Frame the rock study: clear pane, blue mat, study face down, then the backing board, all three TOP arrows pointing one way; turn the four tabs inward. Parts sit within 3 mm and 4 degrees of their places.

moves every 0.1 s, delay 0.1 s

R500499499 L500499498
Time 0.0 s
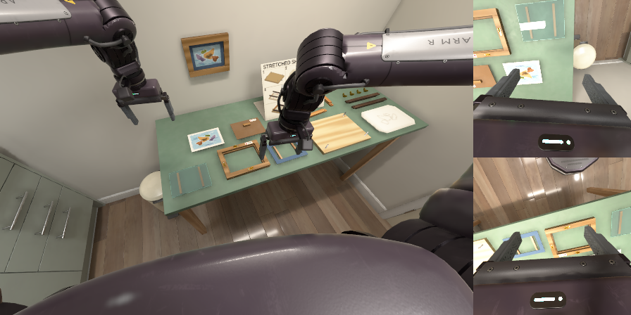C555 R534603322500600500401500483110e600517293 L430592349500600500401500483110e409509276

R500498499 L500498499
R500493498e498494502 L500493499e503495503
R499486498e498487502 L500486498e502488503
R499481499e498481502 L500481498e502483503
R500477498e498479501 L500477498e503480502
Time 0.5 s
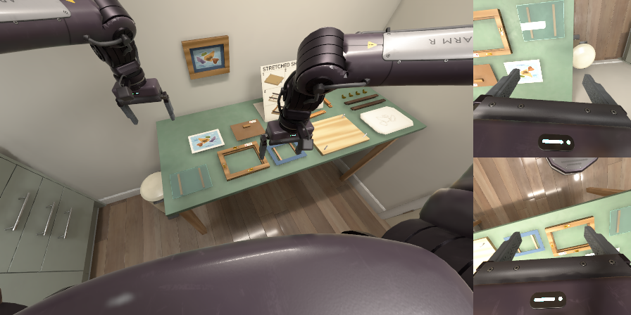C555 R534603322500600500401500483110e600517293 L430591349500600500401500483110e410509276

R500473499e498478500 L500473499e504479502
R500476499e498479501 L500476499e504481503
R500479499e498480502 L500480498e503482503
R500480499e498480502 L499481498e502482503
R500480499e498480502 L499479499e502481503
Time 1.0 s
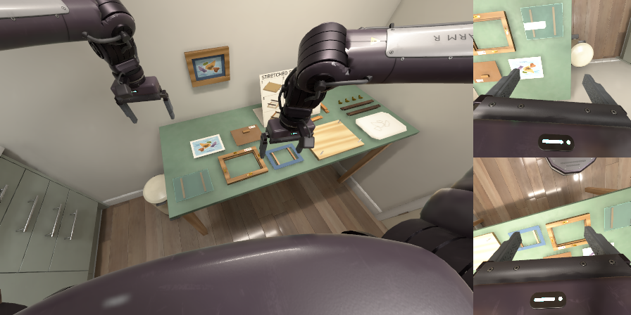C555 R534601322500600500401500483110e600517292 L430590349500600500401500483110e410508276

R500479498e498479502 L500479499e503481503
R500479498e498479502 L500479498e503481503
R500480498e498480502 L500480498e502481503
R499478499e498479502 L500478498e503480503
R499477499e498479502 L500478498e503480503
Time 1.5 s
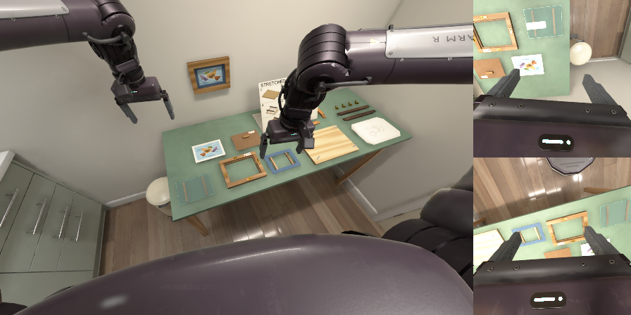C555 R534601322500600500401500483110e600517292 L430590349500600500401500483110e410508276

R500478499e498479502 L499478498e503481503
R500480498e498480502 L499480498e502482503
R500482498e498480502 L500482498e502482503
R500486498e497482503 L500486498e502484504
R500492499e497489503 L500492499e502492504
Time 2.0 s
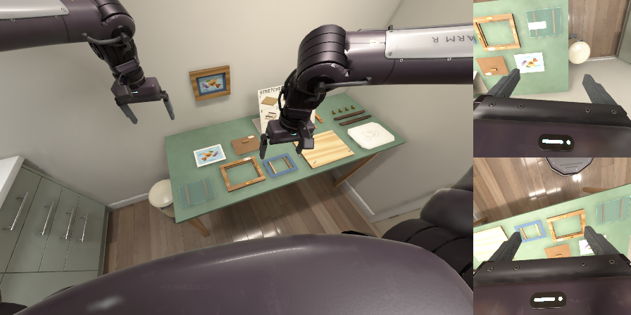C555 R534603321500600500401500483110e600517292 L430591349500600500402500483110e410508276

L500498499
hold
hold
hold
hold
B501498502
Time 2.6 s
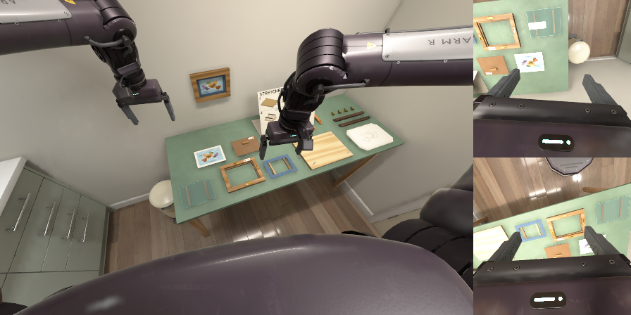C555 R534603322500600500401500483110e600517292 L430592349500600500401500483110e409509276

B503492509
B505483518
B508474527
B511466535
B514459543
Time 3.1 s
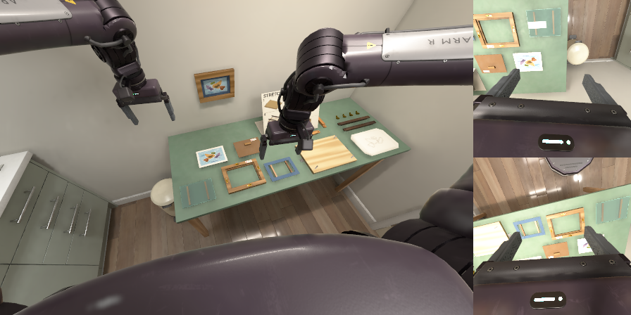C554 R535603322500600500401500483110e603517296 L431592349500600500401500483110e412509277

B517454549
B519449555
B520446558
B520445560
B520445560
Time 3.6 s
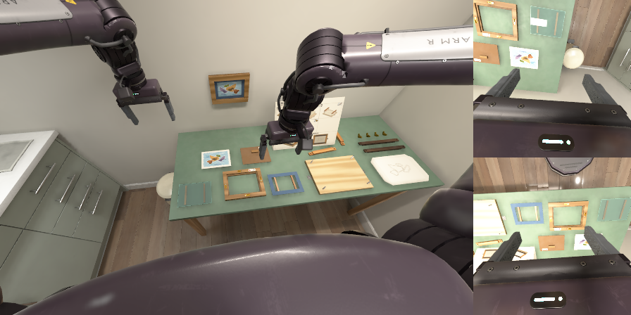C555 R534603322500600500401500483110e601517297 L430592349500600500401500483110e411509276

B520445560
R499499498 B520447558
B518450554
B516455548
B514461542
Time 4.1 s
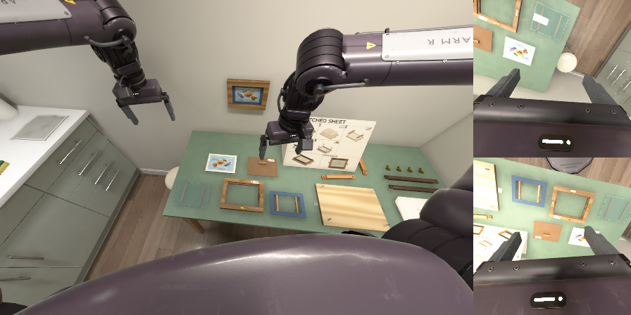C555 R534603322500600500401500483110e600517295 L430592349500600500401500483110e410509276

B511468534
B508476526
B505484517
B502493508
hold
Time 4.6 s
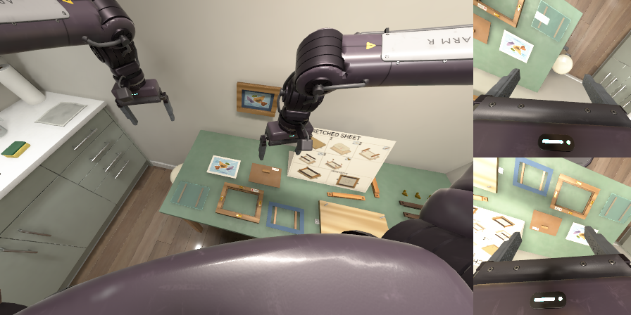C555 R534603321500600500401500483110e599517292 L430592348500600500401500483110e408509275

hold
hold
hold
hold
hold
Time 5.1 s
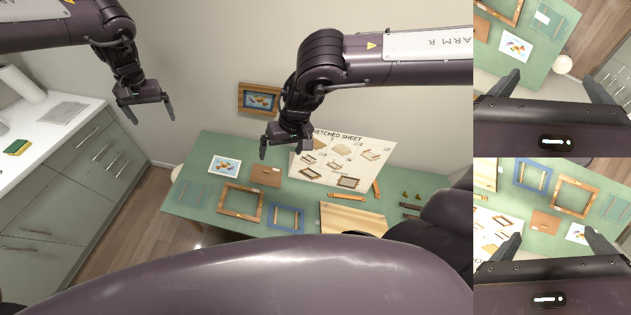C555 R534603322500600500401500483110e601517293 L430592349500600500401500483110e410509277

hold
hold
hold
R495504498501498500460 L498505496502503500472
R491510499501496500460 L498511494504507500500
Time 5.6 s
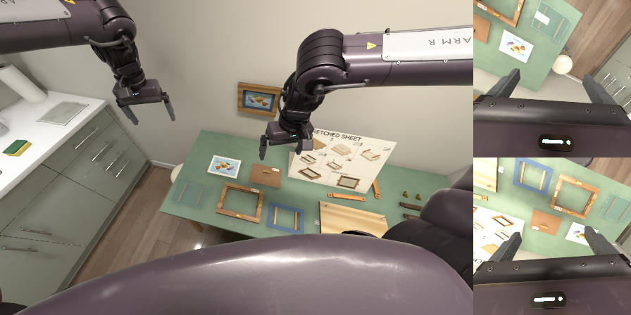C555 R534603322500600500402500483110e600517293 L430592349500600500401500483110e408509276

R485517499502494500460 L497520491506512499500
R478524500503491501500 L496528488509517499500
R471532500504488501500 L495536483512522499500e459527481
R467537500505486501460 L494541481515525500500e456535478
R465539500506485501460 L494543481516527502500e460537475
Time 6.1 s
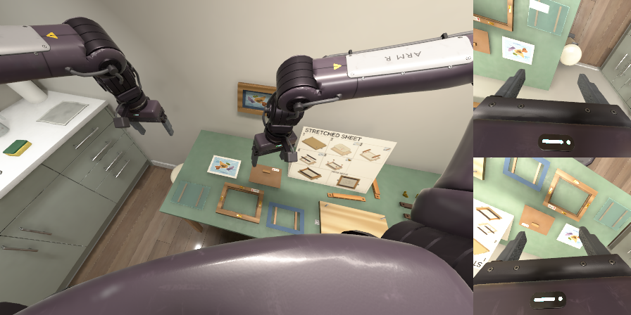C555 R523617322499600505406500466077e588521303 L429607343503599516401501515082e389519266

R465539500506485501460 L495543481516527503500e465541474
R467539500506485500460e463523523 L496543481516526505500e467546470
R467539501506485500460e464530521 L496542481517525506500e473543467
R467540501506485500500e463529517 L496542481518525508500e479538465
R467540500506485500500e460526513 L497542481518525509500e485538464
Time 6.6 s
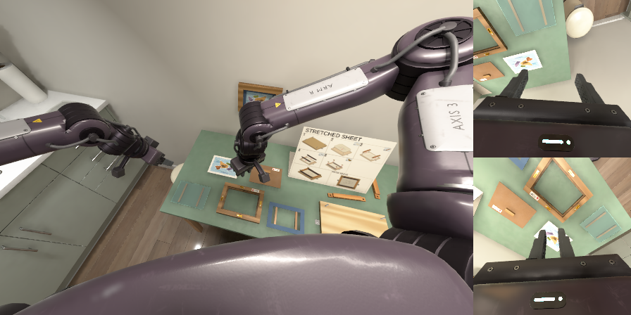C555 R504639323496599514419505441005e568534315 L426632333510590543421481558082e374542248

R467539500506485500500e458525509 L496542480518524511500e488536464
R467539501506485499500e458526505 L495542480519523512500e494530468
R468539501506485499500e458527502 L496542481519522513500e497526477
R468539501506485499500e460529498 L496543481519521514500e501527488
R468538502506486498500e466537495 L496542481520520515500e504530498
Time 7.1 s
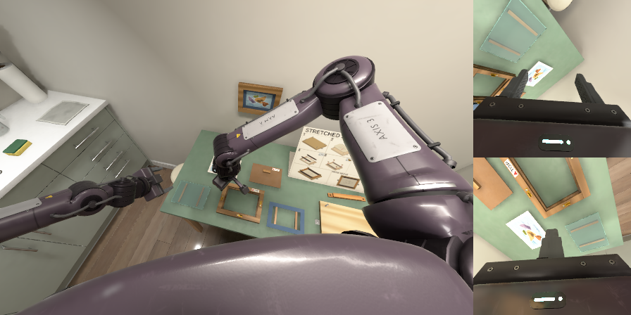C554 R485661324492597523440514422000e546548317 L424655323515574565459445572082e371558233

R468539502507486498500e468540492 L496542482520519517500e507533505
R468539501507486498500e471543488 L497541483519518517500e510538509
R469538501506486498500e477547485 L498539485518515516500e514540513
R474537500505488498500e482546482 L500536490515512513500
R480535501505491498500e486539481 L503531497511509510500
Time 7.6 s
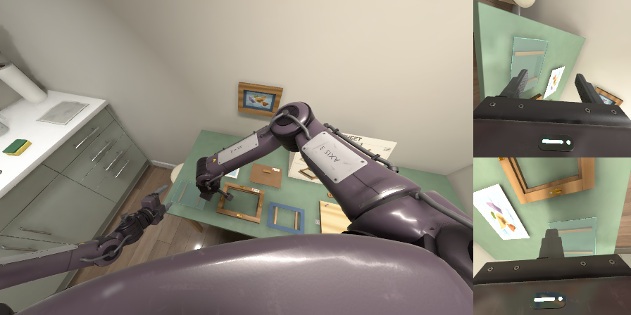C555 R467683325490594532463526411000e532572310 L421678314519554582502417555082e377578237

R487529501504494499500e490533482 L504524504507504506500
R493523500502496500500e494525486 L504518508503502503500
R499516500e498516491 L503511508
R501510500e500512494 L502506505500500500500
R501504499 L502502502
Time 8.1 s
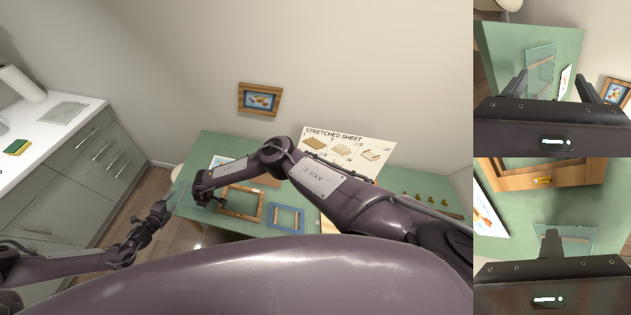C555 R461697325488593535471530409000e529584303 L422689316521548585512413547082e383587242

hold
hold
hold
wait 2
R502499499 L501499499
R503498499
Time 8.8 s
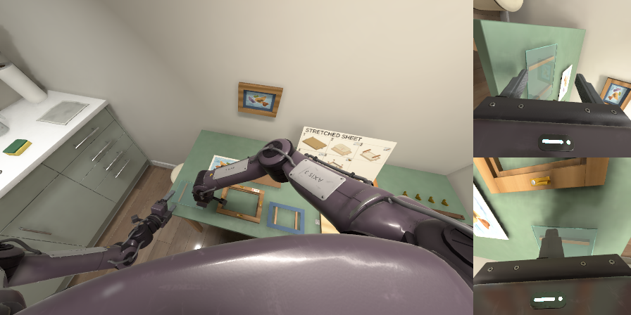C555 R461697325488593535471530409000e529584304 L423689317521548585512412547082e383587242

L502498498
hold
L501499499
hold
R501502499 L501500500
R501506499 L502500501
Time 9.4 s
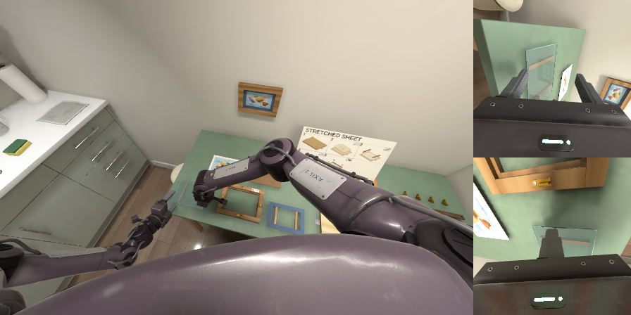C555 R462698325488593535471530409000e529585304 L423689317521548585512412547082e383587242

R501509499e498510493 L502501502
R500511499e499513491 L502502503
R501511499e498512491 L503502504
R501508499 L504502506
R501505499 L504501508
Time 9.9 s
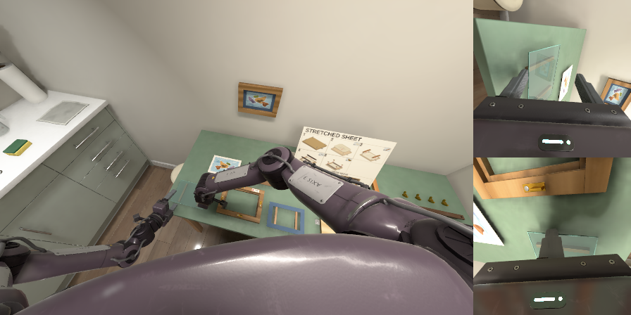C554 R462704325488593535471530409000e529590300 L424691319521548585512412547082e384589244

R501503499 L503500510
Re501506497 L504500512
R501499499 L504500512
R502495499 L504499510
R503489499 L503499507
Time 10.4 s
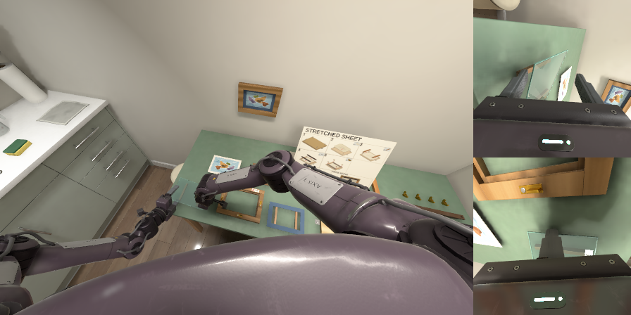C555 R462704325488593535471530409000e530591300 L425691325521548585512412547082e386590246

R508482498 L503498505500500500460
R514475496 L503497506500500500460
R522472494 L503497505500500500460
R530474492 L502498503
R531479492
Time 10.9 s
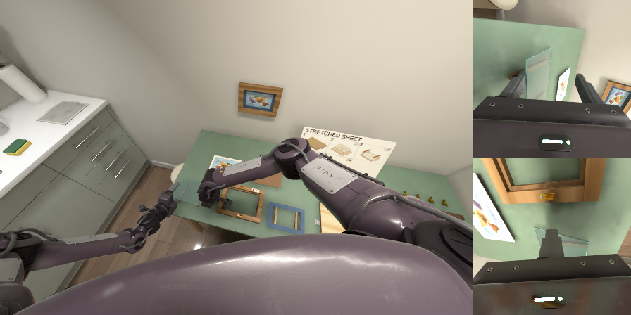C555 R471691322488593535471530409000e543584308 L426691328521549585512413547069e386590247

R526485493 L501499500500500500460
R517492495 L501499499500500500460
R507497497 L500499499500500500460
hold
hold
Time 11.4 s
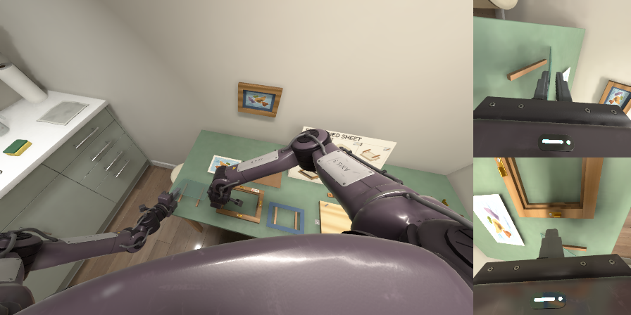C555 R478687321488593535471530409000e551582310 L425691329521549585511413547002e386590248

hold
R509500497499500499540 L503493499
R518499495498500499540 L504487498
R531499491496500499540 L509481497
R543499488495500498540e531491503 L517479495501499500500
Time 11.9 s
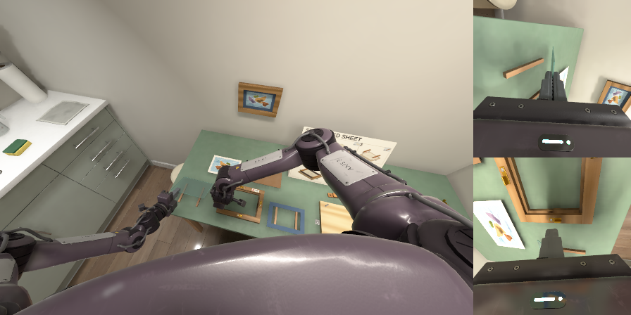C555 R485687319490594532472528408005e557581311 L427686328521549585512413547001e384587246

R549499486494499498540e535488502 L530483491
R550499486493499498535e538488499 L540489488502500500500
R552499486493500498500e539488496 L547494486502500500500
R552499485494500497500e537488494 L549497486502499500500
R551499485494499497500e538488491 L551497486
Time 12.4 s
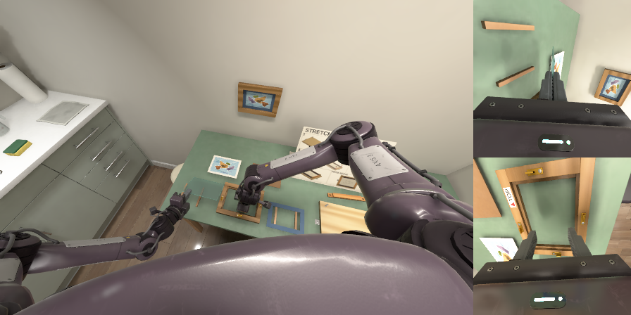C555 R512687311494598520473518405054e578574310 L448681322520546586511411545001e387592248

R551499484493499498500e538485489 L551497485502499500500
R552499485493500498500e541490482 L550498485
R551499485493500498500e542494476 L550498485502500500500
R551499484493499497500e540492475 L549497486
R550500486494499497500e536493473 L546499486501499499500
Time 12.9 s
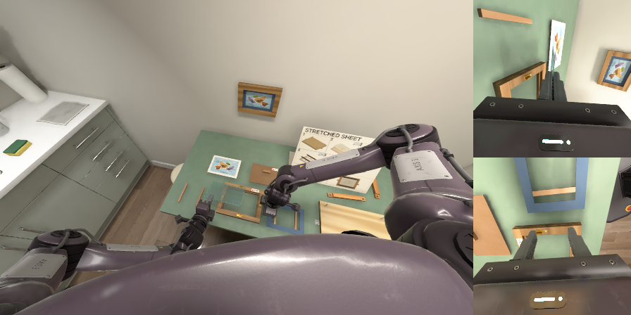C555 R540686303498600507475506403054e600568299 L475680315519544588511410543001e402605251

R545504487495499498500e528495475 L538502489
R538510488496500498500 L529504491501500500500
R528517491497500499500 L517505494
R519522495e504511490 L508506497
R511519497e501512493
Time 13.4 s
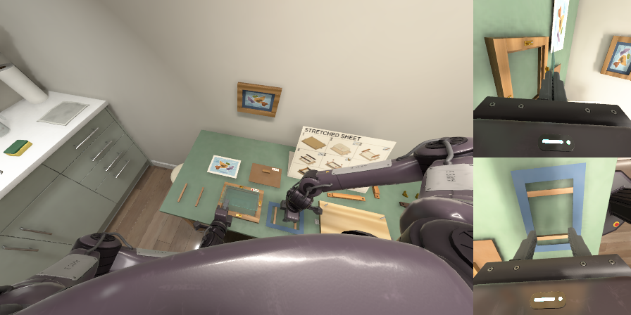C554 R559693299500600500476500403054e610568289 L489683311518543588511410542001e413612251

R507513497500500499500e499509497
R502506498e499504500
hold
hold
hold
hold
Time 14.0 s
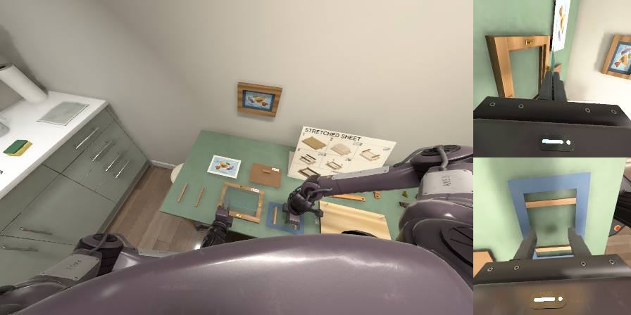C554 R561697298501600500476500403054e610571288 L489683311519543588511410542001e413613251

L499500499
R497499499 L498500498
hold
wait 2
L499503499501500500500
L498507498
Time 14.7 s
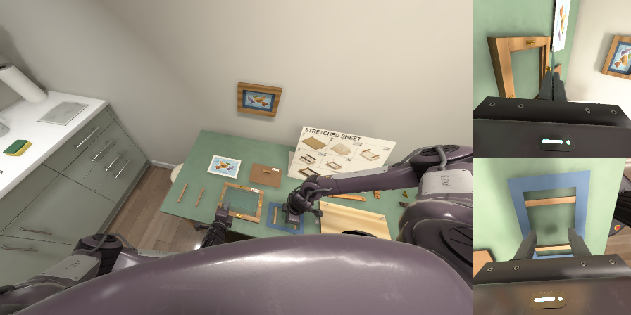C554 R560697298501600500476500403054e610571288 L489683311519543588511410542001e414613250

L498508498501501501500e505501502
L499507498
L500504499501500500500
L500502499
L500503500500500499500
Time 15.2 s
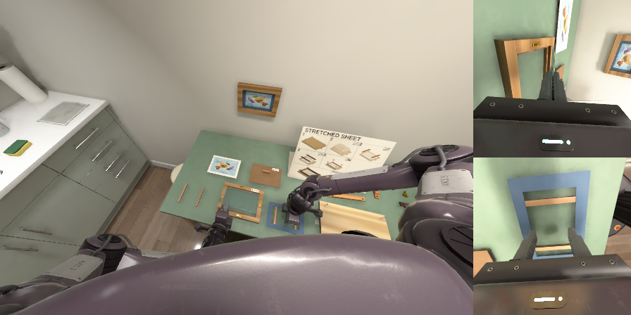C554 R560697298501600500476500403054e610571288 L489687311519542589512409540001e416614250

L499504500500500498500
L499504500500500498500
L499504500499500499525
hold
hold
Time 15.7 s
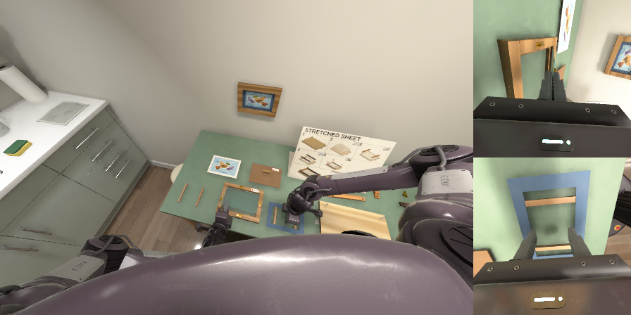C554 R560697298501600500476500403054e610571288 L489689312520542588510409541001e416614250

L499500499
hold
hold
hold
L500502499496500501500
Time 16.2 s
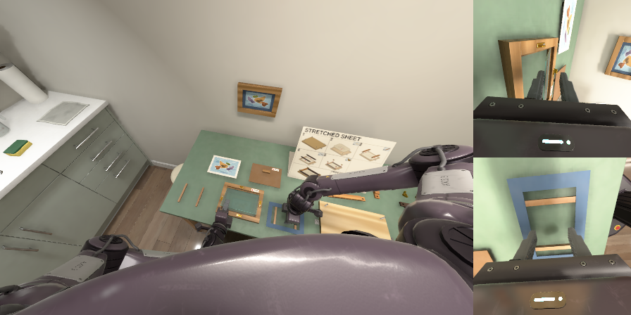C554 R560697298501600500476500403054e610571289 L489689312520543588510409541026e416614250

L500505498490501502500
L499507498484501503500
L499509498479502504500
L499510496477501505500
L498509495478501505500
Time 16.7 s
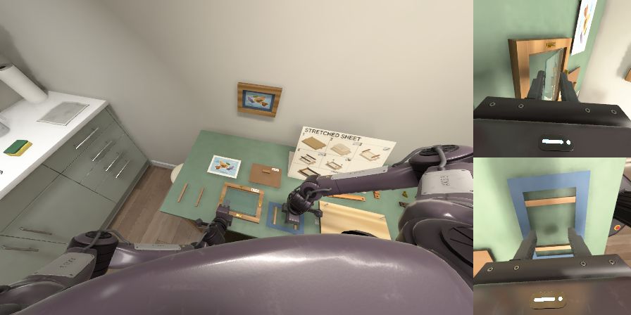C554 R560697298501600500476500403054e610571289 L489694311518566573516425564026e408609253

L498507494483501504500
L498504493488500503500
L498501491
L498497491
L498495492
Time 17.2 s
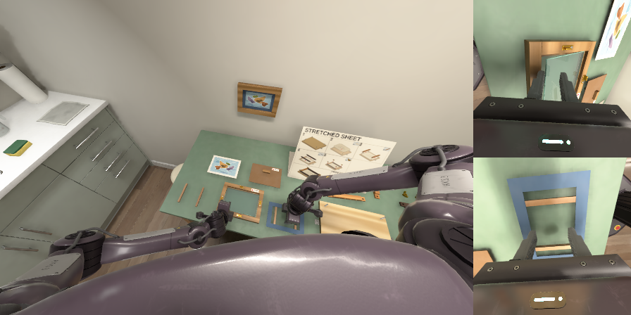C555 R560697298501600500476500403054e610571288 L488696308514582556519442579026e405608251

L498495493
L498497496
hold
hold
hold
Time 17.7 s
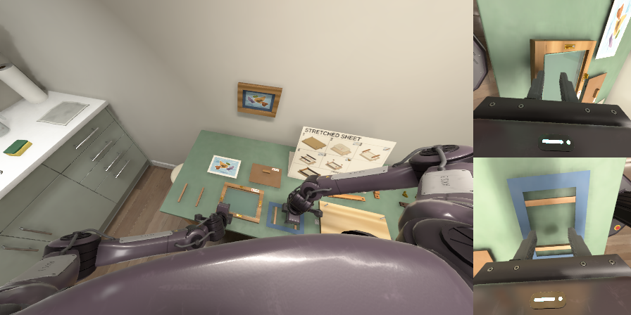C554 R560697298501600500476500403054e610571288 L487695306514582556519442579026e404607250

L504498500500500500474
L510497502
L519499505e515505509
L526501508
L528502509
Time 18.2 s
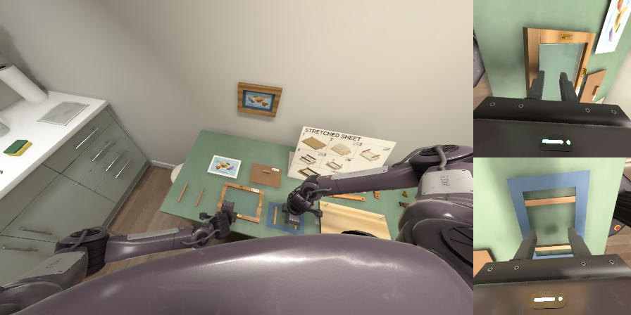C554 R560697298501600500476500403054e610571289 L496694309514582556520442579015e411610254

L526503508
L517504505
L507505502
L502506500
L500507499
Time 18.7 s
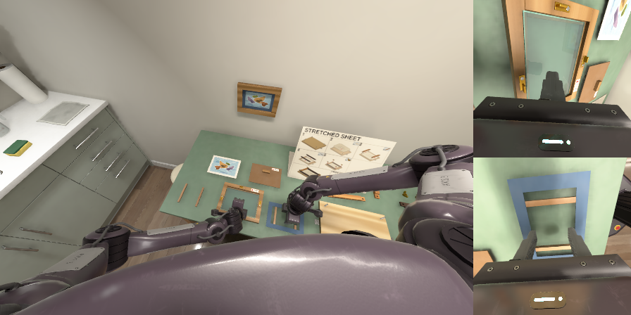C554 R560697298501600500476500403054e609571288 L503697312514582556519442579000e419613255

L499505499
L499503499
L500501500
L500500500
L500500501
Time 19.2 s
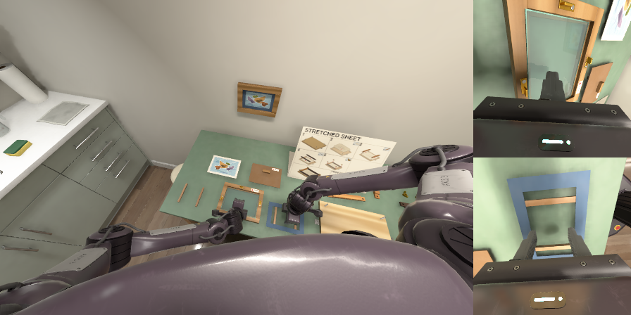C555 R560697298501600500476500403054e609571288 L504699312514582556519442579000e420613255

L500500501
L499499501
L499497501
L498492500
L495488498
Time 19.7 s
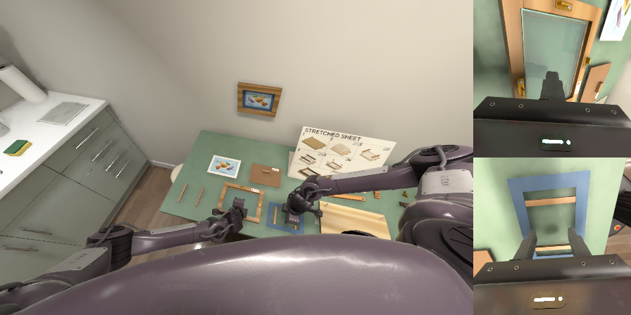C555 R560697298501600500476500403054e609571288 L504698313514582556519442579000e419613255

L486489493
L477492489
L472494487
L471496487
L476497489
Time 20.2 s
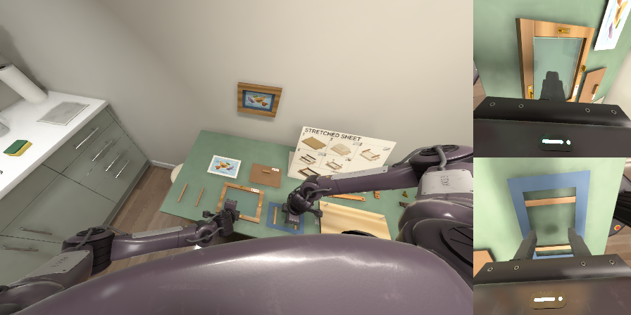C554 R560697298501600500476500403054e610571288 L492694308514582556520442579000e408609252

L483498492
L491499495
hold
hold
L504502498
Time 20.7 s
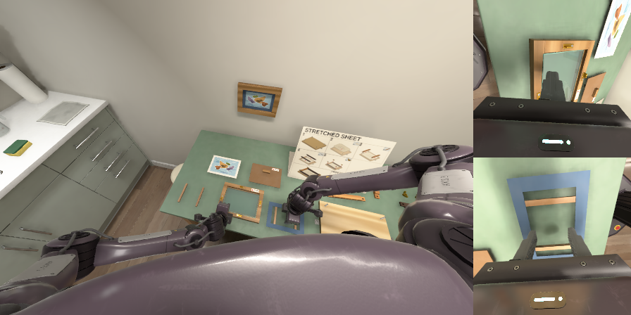C554 R560697298501600500476500403054e610571288 L487693306514582556519442579000e404607251

L508504496
L511506494
L512508494
L509508497
L504507500
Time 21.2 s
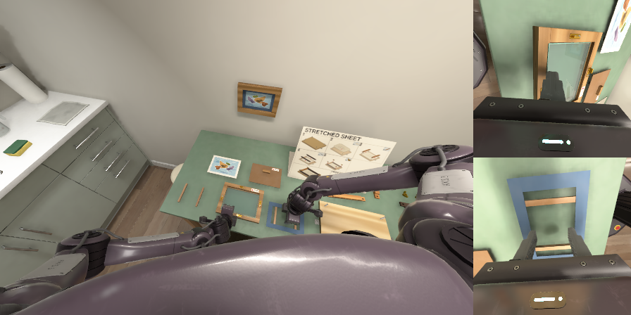C554 R560697298501600500476500403054e610571288 L493697304514582556520442579000e409610252

L500505501
L500504501
L500502501
L500500502
L500500503
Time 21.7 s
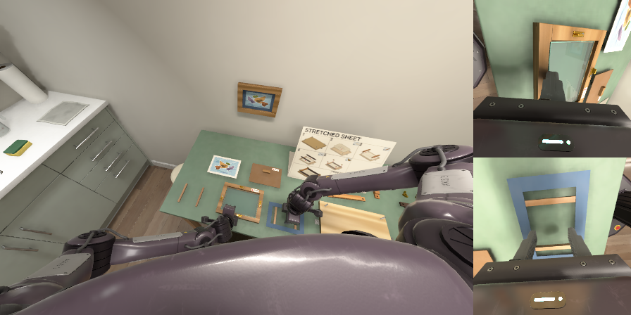C554 R560697298501600500476500403054e610571289 L494699305514582556519442579000e411611252

L500500503
L500500502
L500499502
L500495500
L498491498
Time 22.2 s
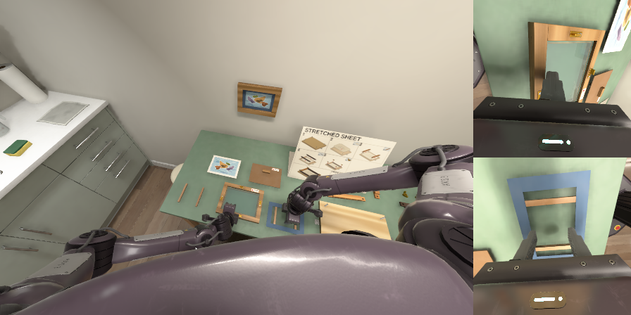C555 R560697298501600500476500403054e610571288 L494699307514582556519442579000e411611252

L492488496
L486487496e485491500
L485491497
L487495499
L492497499
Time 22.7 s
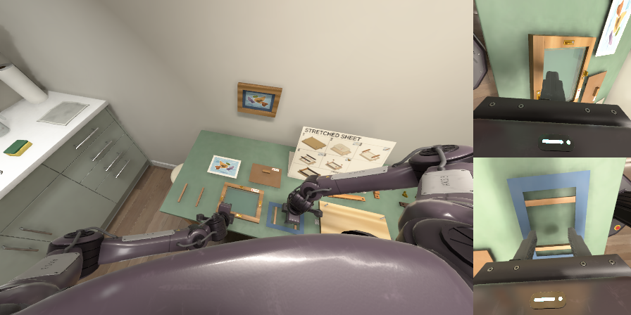C554 R560697298501600500476500403054e610571289 L488694306514582556519442579000e405607251

hold
hold
hold
R499504499 L497497498
R499509499 L493492498
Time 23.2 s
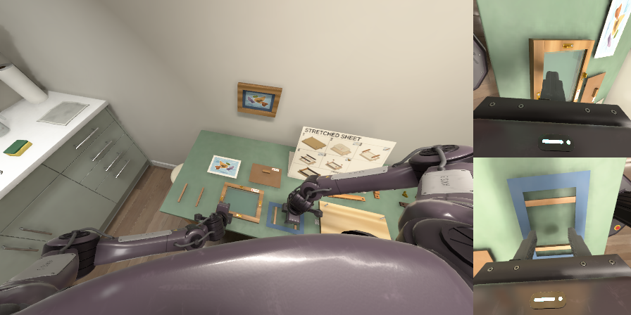C554 R560698298501600500476500403054e609571289 L487693306514582556519442579000e403606251

R499513498500500501500 L489487498
R499513498500500501517 L486484497
R499509499 L485483496
R499505499 L485483497
L488486497
